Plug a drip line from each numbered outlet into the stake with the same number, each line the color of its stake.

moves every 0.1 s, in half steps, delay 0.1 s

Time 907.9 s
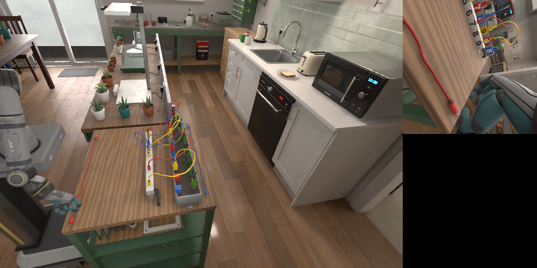C539 R381691350509591460598500522012t515522591i514557592m506536562e342580400

R501540494
R499542496
R501536497
R500526500
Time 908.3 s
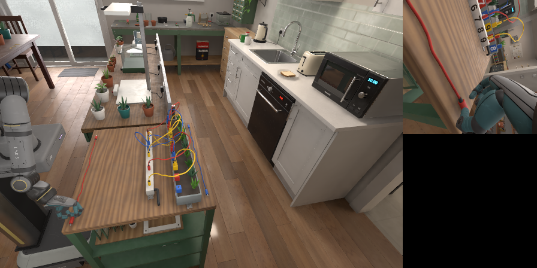C539 R381698349508591460598500521012t515522591i514557592m506536562e347585398

R501514502
hold
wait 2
Rt500502500i501497500
Rt500504500i501495500
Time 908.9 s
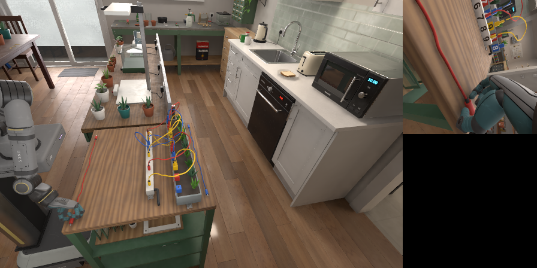C539 R382701349508591460598500521012t515522591i514557592m506536562e349588397

Rt500504500i501495500
Rt500503500i500495500
Rt500502500i500495500
Rt500502500i500495500
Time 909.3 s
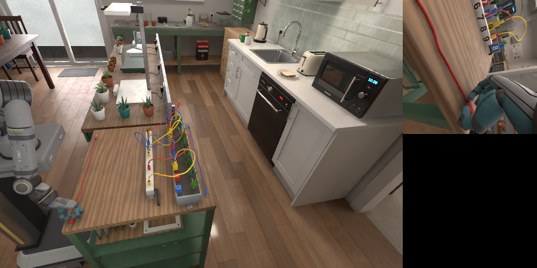C539 R382701349508591460598500521006t515526591i515551592m506536562e349588397

Rt500498499i500499499
Rt500504497i501495497m500500499
Rt501510495i502491494m500500497
Rt502514493i503488493
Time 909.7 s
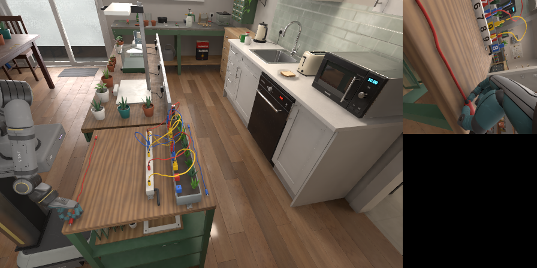C539 R381701349508591460598500521004t515526590i515548591m506536562e349588397

R502494499m500500497
R503470501t501509496i502490495m500500497
R505436504t500505499i501494498
R513398515503502498500m500500497
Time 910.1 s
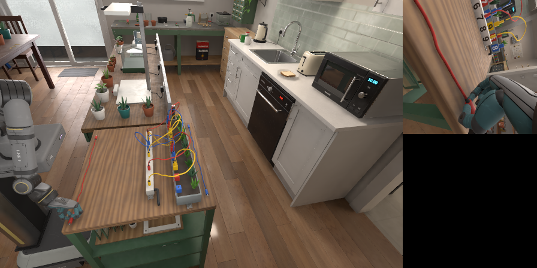C539 R382700349508591460598500521002t515528589i515548591m506536558e348587397

R522376526510506493500i501494497
R536368538523516487500m500500497
R545374549534524479500t501507497i502492496
R555390557542530474500t501508496i502491495
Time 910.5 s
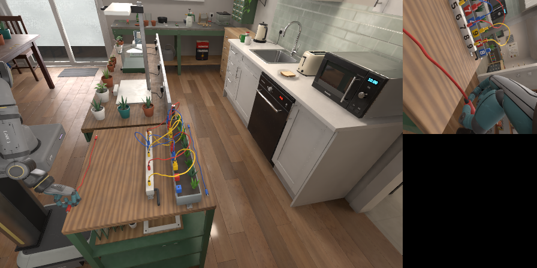C539 R385680353510593465598496517002t515527590i515548592m506537555e333573403

R557410563547534470500t501509496i502490494m500501499
R561430565549534469500t501511495i501489493
R561446568550536466500t502512494i501488492m500501499
R562458569550536466500t502513493i500487491
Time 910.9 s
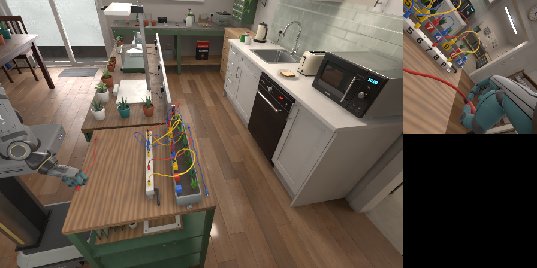C539 R395663364522597487597477494002t514528590i518547592m506537553e321567408

R562468569548536467500
R562478569549534469500t503513494
R562486569549534469500
R562494569550534466500
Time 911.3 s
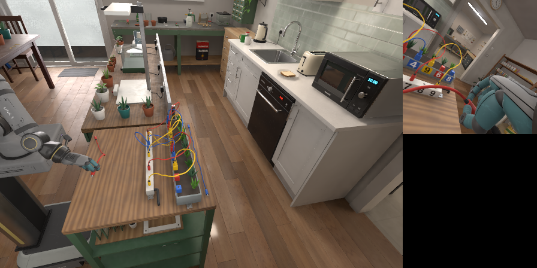C539 R406656378540591509587465465002t514528590i517547592m506538553e320567410

R562500569548534467500
R563506571548534467500
R563512571549536469500
R561520572549536469500
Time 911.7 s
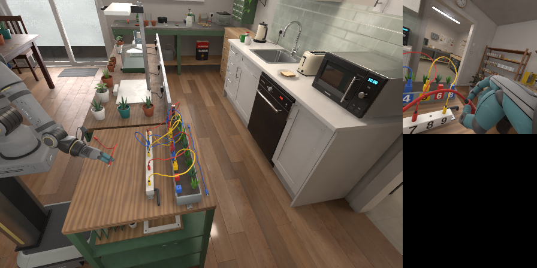C539 R418655391560576524570465438002t514528590i517547592m506538553e327569413

R561526572548536467500
R562534574548536467500
R562542574548536467500t503511495i501488492e580562550
R563556575549536469500t503510496i501489493
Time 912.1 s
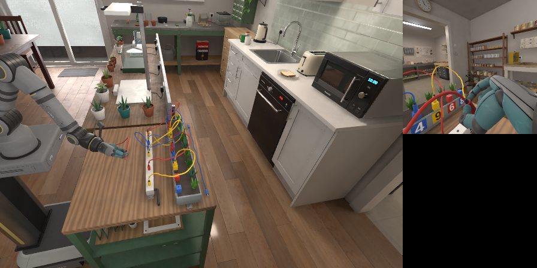C539 R430659404579554529548476416002t514528590i517547592m506538553e339576419

R561568575547534470500t503506498i500493495
R556584568539528476500t503505498
R549592558528520481500i500494496
R534586540515512490500
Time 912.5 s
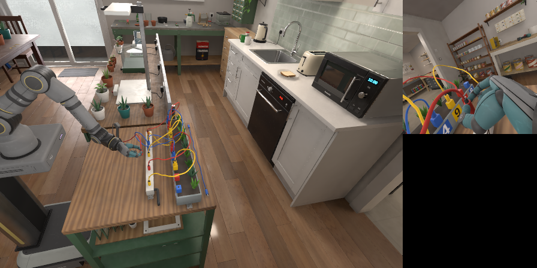C539 R441669417592531523526495404003t516527590i515547592m506538553e353590428

R517568522t501508497i502492496
R506540508t500510496i502491495
R501518502t500506498i501494497
Ri500494496
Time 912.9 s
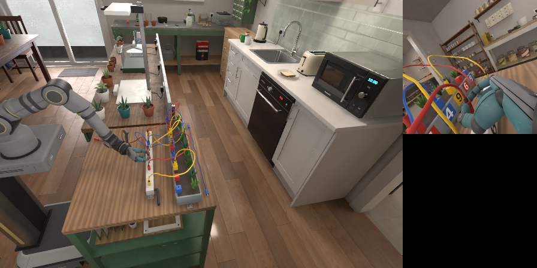C539 R446682422595525520521500402003t517527590i517547592m506538553e360603431

hold
hold
hold
hold
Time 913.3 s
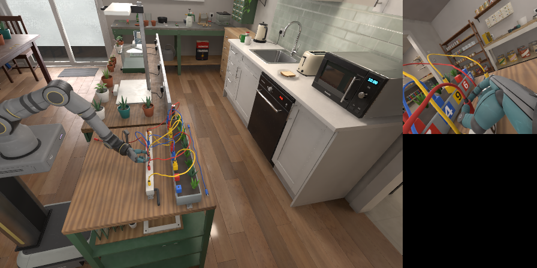C539 R446683423594526520521500402003t516527590i516548591m506538553e360604431

R501498497
R501498497502500499500
hold
hold
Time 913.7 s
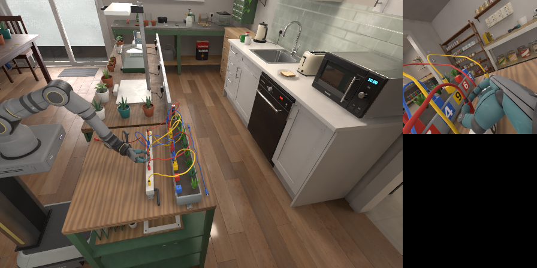C539 R446683422595525520521500402003t516527590i516548591m506538553e360604431

hold
R498506497494500509500
R498512497491500516500
R498514497491500516500
R499512498
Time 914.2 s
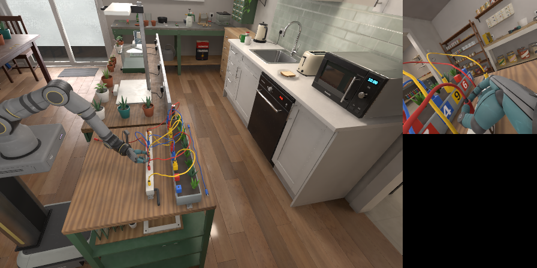C539 R445684422593530520521499402003t516527590i516548591m506538553e360603431

R499512498
R500512500
R500514500
R501516502
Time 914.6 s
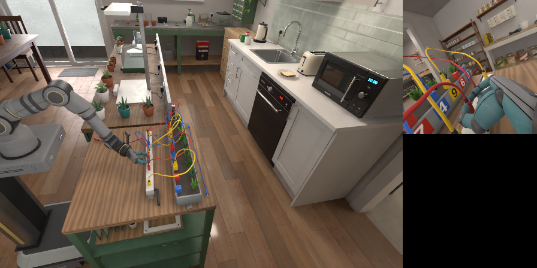C539 R445686422592533519521498402003t516527590i516548591m506538553e361604431

Rt500507497i502492496
R498510501t500508496i502491495
Rt499510496i501490494
Rt499511495i500488493
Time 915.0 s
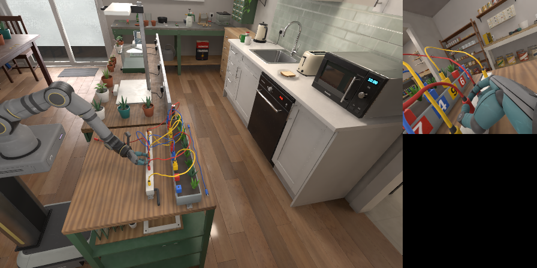C539 R445687422592533519521498402003t517527590i518547591m506538553e361606431

Rt500512494i501487491
Rt501513494
hold
hold
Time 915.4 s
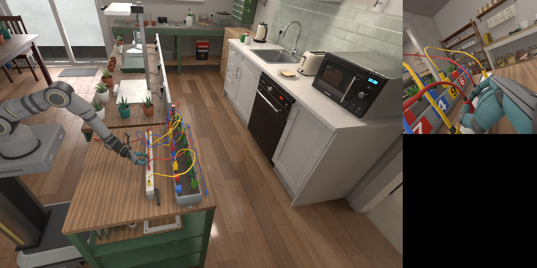C539 R445687422592533519521498402002t516528590i515548592m506538553e361606431

hold
Rt501515492i504484489
R498508501t502521488i505480484
R499516503t502522487i506479483
R498524504t502523486i506478482
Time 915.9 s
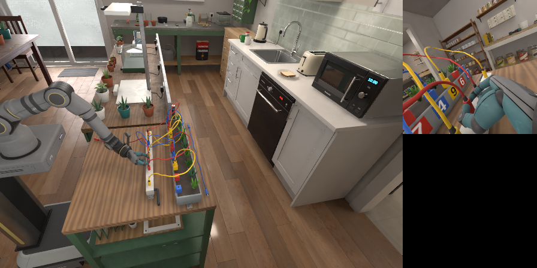C539 R445687422592533519521497402002t517528590i515548592m506538553e361606431

R498534504
R496536505
R496534505
R496524505
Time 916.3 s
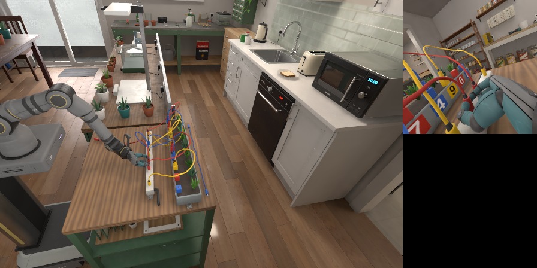C539 R446690422593532519521497402000t520530589i515548592m506538553e362608432

R498512504
R497502502
R497496502
R498494501
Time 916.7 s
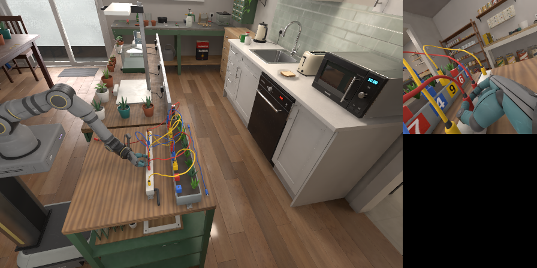C539 R445690422593533519521497402000t520530589i515548592m506538553e362608432

hold
hold
hold
Rt500511494i503487492
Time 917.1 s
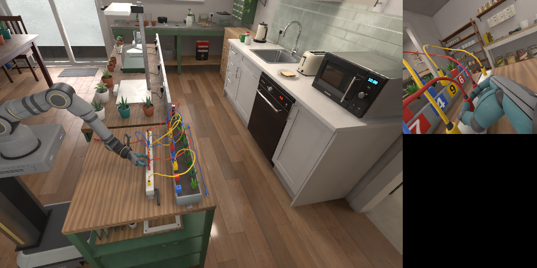C539 R445689422592533519521498402000t518530590i515548592m506538553e362607431

Rt501500500i500499500
Rt500499500i500501500
Rt500499500i500501500
Rt500498499i500501499
R500500500t500497500i500502499
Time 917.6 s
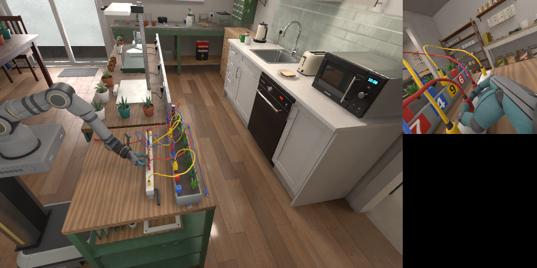C539 R445689422592533519521498402003t518528590i515551593m506538553e362607431

Rt498492501i499507499m500499503
Rt497494501i499508498m500500505
Rt497497500i500504499m500500505
Rt497499500m499500505
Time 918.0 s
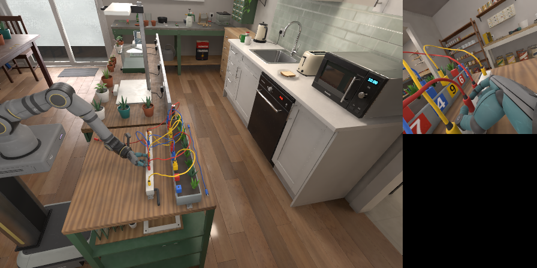C539 R445689422592533519521498402012t517523590i514557592m506537555e362607431

Rm499500504
Rt498499500i500499500m500499504
R483492497
R457482493t499499501
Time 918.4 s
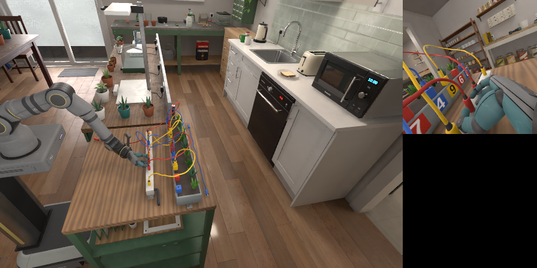C539 R445689422592533519521498402012t514522590i515557591m505537561e362607431

R433470490494490499500
R421466494486470500500t501500500
R422468500479452502500
R430474507475442502500
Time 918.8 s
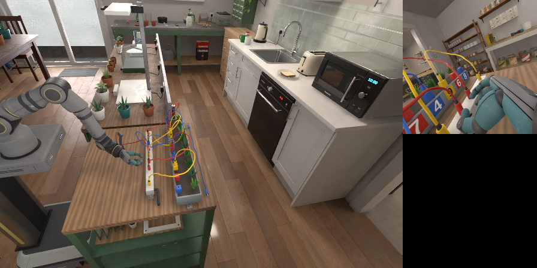C539 R435685421591534524527494404013t514522591i514557591m506536562e359600431

R436478512473438504500
R439482517472436505500
R443486522472436505500
R443488527472436505500
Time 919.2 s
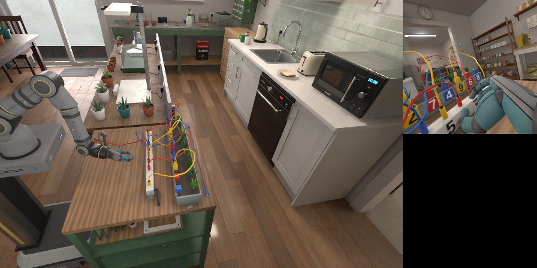C539 R423681424577542549560481422012t514522590i514557591m506536562e355593429

R444490531472434502500
R443492534472434502500
R444494538472434505500
R443496541472436505500e483482507
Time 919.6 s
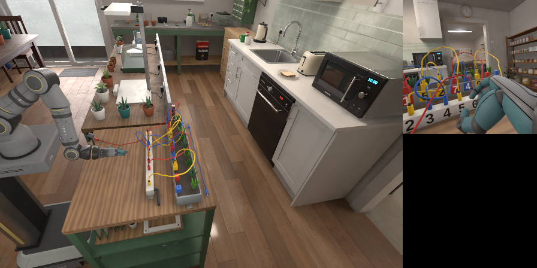C539 R412680429553553566585472455012t514522590i514557591m506536562e353590427

R443498544472436505500e482482512
R442500547471434503500e481484515
R442500549471434503500
R440502553472434505500
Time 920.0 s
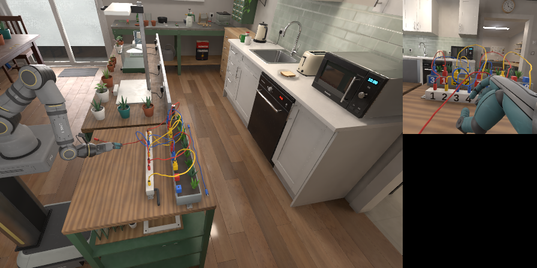C539 R401680437524567570595470496012t514522590i514557591m506536562e349586429

R438504554472436505500
R437508557472436505500
R437510560472436505500
R436512563473436504500
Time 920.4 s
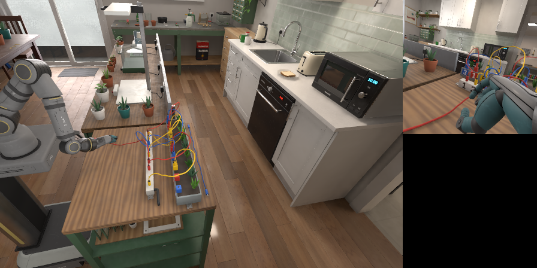C539 R388681447496579561589475538012t514522590i514557591m506536562e345583432

R435516564472436505500e472490536
R435520564471436503500e472494541
R436526563472438505500e474500544
R441532559473440504500
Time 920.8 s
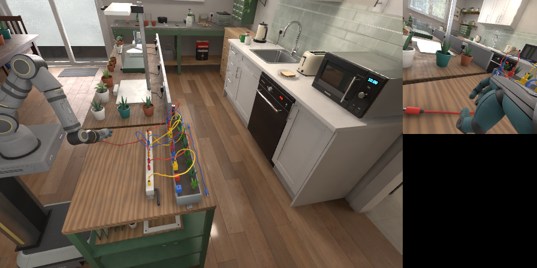C539 R376684457474588540567487573012t514522590i514557591m506536562e339580437

R452536550479450502500
R466538535487466502500
R480530521494482502500
R491518508
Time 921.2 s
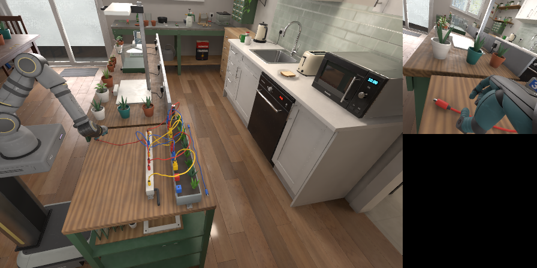C539 R366690466463591518541499591012t514522590i514557591m506536562e337582444

R497506502498498501500
hold
hold
hold
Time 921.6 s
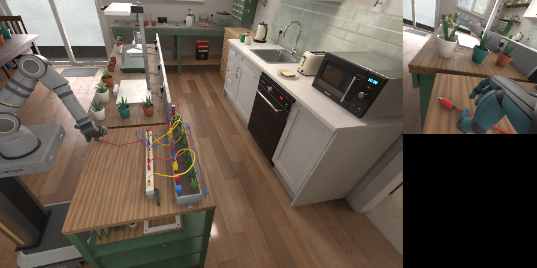C539 R365693467462591515538500593012t514522590i514557591m506536562e338584446

R492502503
R483506507
R473512511500498500500
R469520511500496500500
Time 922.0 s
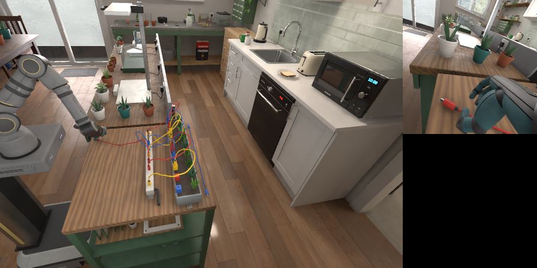C539 R363693468462591515538500593012t514522590i514557591m506536562e338584446

R472530512
R477536509
R487532506
R494524502
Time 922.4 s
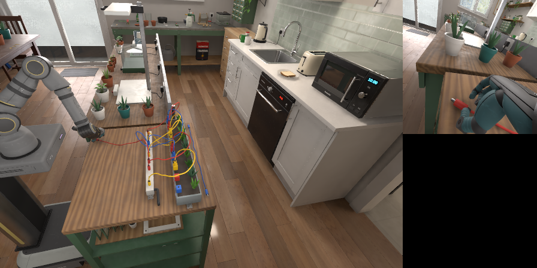C539 R358699470461591514536501593012t514522590i514557591m506536562e338586448

R500514500
hold
hold
hold
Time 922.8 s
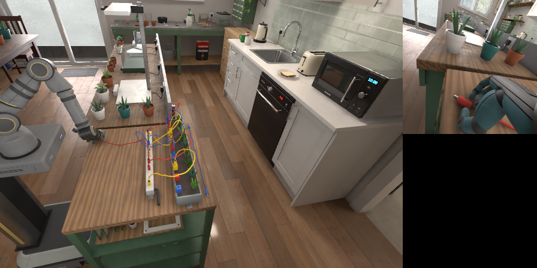C539 R358701470462591514536501593012t514522590i514557591m506536562e340588449

Rt500503500i500498500
Rt500505500i500496500
Ri500496500
Ri500496500
Ri500496500
Rt500501500i500496500
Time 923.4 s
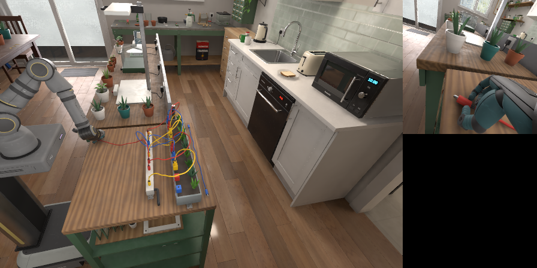C539 R358701470462591514536501593006t515526590i515553591m506536562e340588449

Rt500502500i500496500
Rt500503500
Rt501503498i501496498m500500499
Rt501508495i502492495m500500497
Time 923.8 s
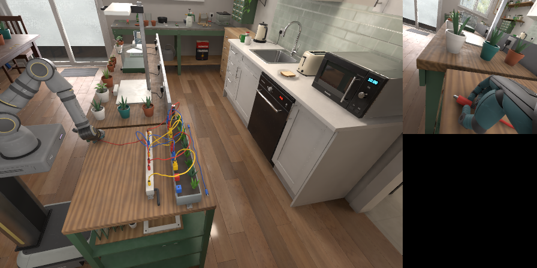C539 R358701470462591514536501593003t515527591i515549592m506536562e340588449

R501496497t502512493i503488492
R507470495m500500497
R517440489501500497500t501513494i503487493m500500497
R539410476498498489500
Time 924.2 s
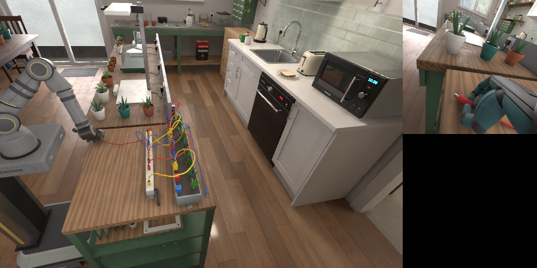C539 R358700470461591514536501593001t515529589i515548591m506536559e339587449

R561396461495498482500m500500497
R580396448491500472500t501513493
R595404440488500465500e450454452
R601416436485500460500m500500498
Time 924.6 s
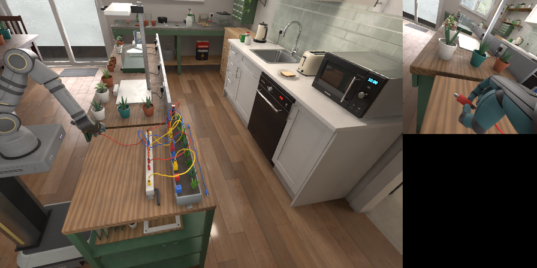C539 R368683464471595512536499593001t515529590i515548591m506536556e331576440

R606426432485500457500
R610436430484500455500
R613442428484500455500i503487492m500501499
R615448427484500455500
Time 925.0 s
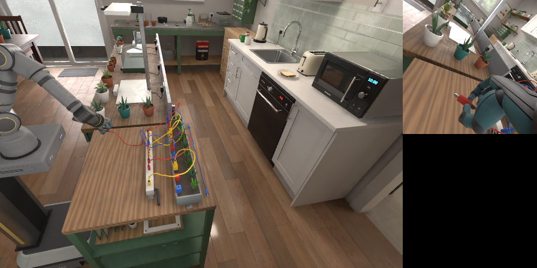C539 R387670452496600503535498594001t515529590i515548591m506536554e325571433

R615454427483500454500
R616460426485500452500
R619464426485500452500
R619470426485500452500
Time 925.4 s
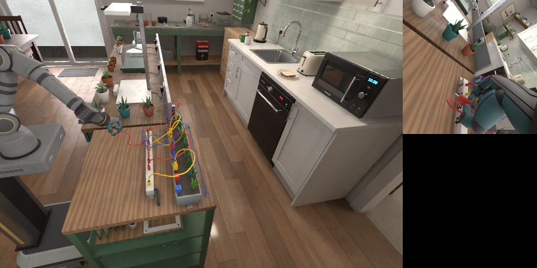C539 R408661439523597494535498594001t515529590i515548591m506537553e328572432

R621474425483500451500
R620480423483500451500
R621484422483500451500
R621490422483500451500
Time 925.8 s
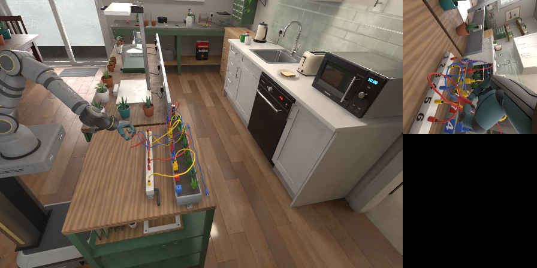C539 R430656426550585485533497594001t515529590i515548591m506537553e337577431

R622496424483500451500e575564485
R622502424483500451500
R622510424483498451500
R624520423485500452500
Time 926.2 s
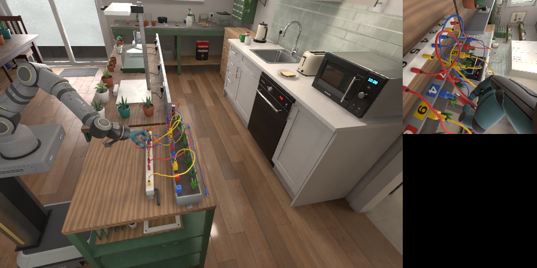C539 R453654412572565478532497595001t515529590i515548591m506537553e350587428

R621532425486500454500
R611548432489500462500
R593562441493500471500
R564566459496500483500
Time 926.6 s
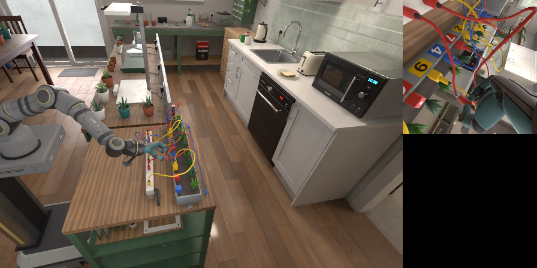C539 R475658399587542473531498595001t515529590i515548591m506537553e363606419

R536560478
R514540493
hold
hold
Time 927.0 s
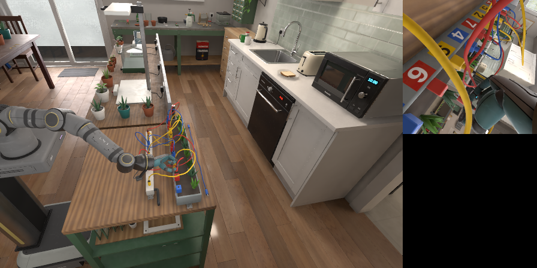C539 R484668393589535472531497595001t515529590i515548591m506537553e367623410

hold
hold
hold
hold
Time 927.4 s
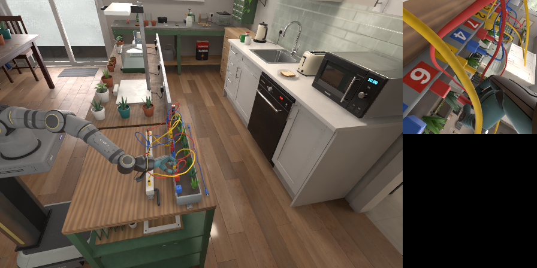C539 R484669393590535472531497595001t515529590i515548591m506537553e367624410

hold
hold
R500500500
hold
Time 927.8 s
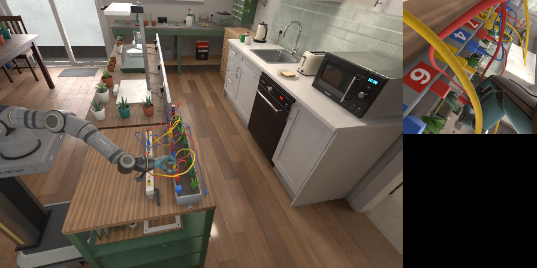C539 R484669393590535472531497595001t515529590i515548591m506537553e367624410

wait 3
R499506498496500491500
R498512497493500486500
R498516497493500486500
R499514498495500493500
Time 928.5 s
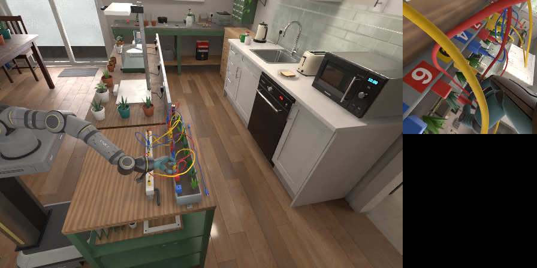C539 R484670393591531472530497595001t515529590i515548591m506537553e367624410

R500512500
R500512500
R499514498
R499514498t502514493i503486492m500501499
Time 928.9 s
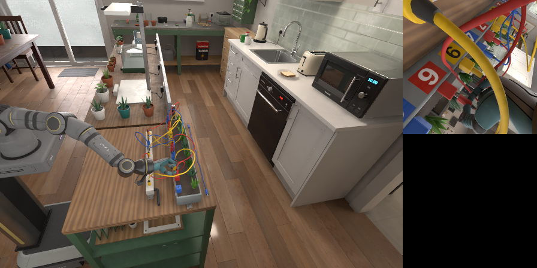C539 R484672393592527471530499595002t515528590i515548591m506537553e367626410

R501512497
R501510497
hold
hold
